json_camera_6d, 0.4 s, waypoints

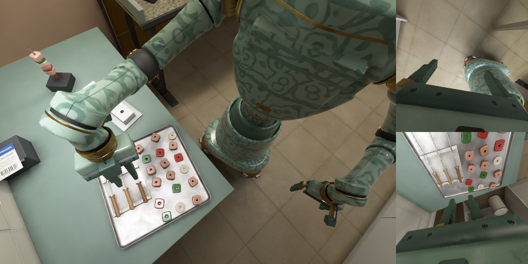R -178 114 461, 11 66 74, 89 -40 22, 30. L 423 253 719, -5 41 91, -84 -51 19, 110. Base. Camera 1413, 5 -41 -91
{"right": {"position": [-0.178, 0.114, 0.461], "rotation": [-0.439, -0.638, 0.632, 0.891, -0.398, 0.217], "gripper": 0.030}, "left": {"position": [0.423, 0.253, 0.719], "rotation": [-0.543, 0.756, -0.365, -0.839, -0.512, 0.186], "gripper": 0.110}, "base": [0.000, 0.000, 0.000]}

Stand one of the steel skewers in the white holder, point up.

{"right": {"position": [-0.187, 0.180, 0.603], "rotation": [-0.443, -0.631, 0.637, 0.890, -0.395, 0.227], "gripper": 0.030}, "left": {"position": [0.423, 0.253, 0.719], "rotation": [-0.543, 0.756, -0.365, -0.839, -0.512, 0.186], "gripper": 0.110}, "base": [0.000, 0.000, 0.000]}
